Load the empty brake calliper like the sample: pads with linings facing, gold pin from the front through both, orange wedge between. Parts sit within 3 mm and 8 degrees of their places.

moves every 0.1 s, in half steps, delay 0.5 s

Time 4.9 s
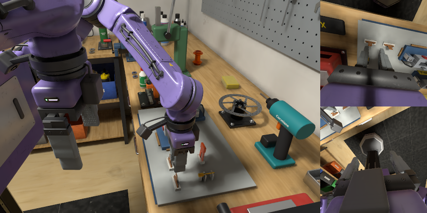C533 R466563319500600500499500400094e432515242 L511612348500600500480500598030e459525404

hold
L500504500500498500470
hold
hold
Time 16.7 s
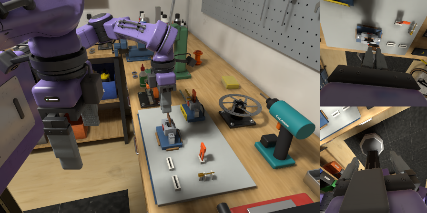C533 R466563319500600500499500400094e432515242 L503595392506600493519491402012e445550459

hold
hold
L499506501
L497508500
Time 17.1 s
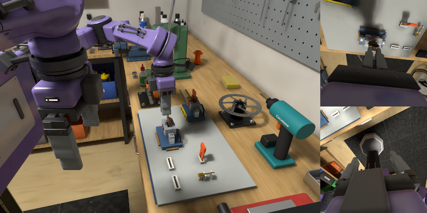C533 R466563319500600500499500400094e432515242 L503600393506600493519492402012e445552460

L496510501
L496510501
L496510501
L496510501
L497510500
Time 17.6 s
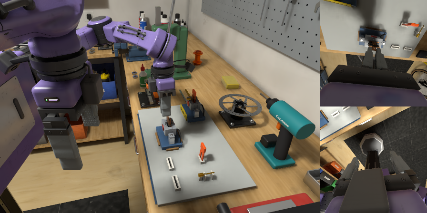C533 R466563319500600500499500400094e432515242 L503601393506600493520492402012e445552460

L499512499503500500500
L500514497507500501500
L501514496511500503500
L503516497511500503500
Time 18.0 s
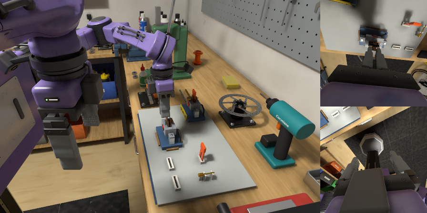C533 R466563319500600500499500400094e432515242 L502602393506600493520492402012e444553460

L503518497511500503500
L501516499
L500514500
L500510500
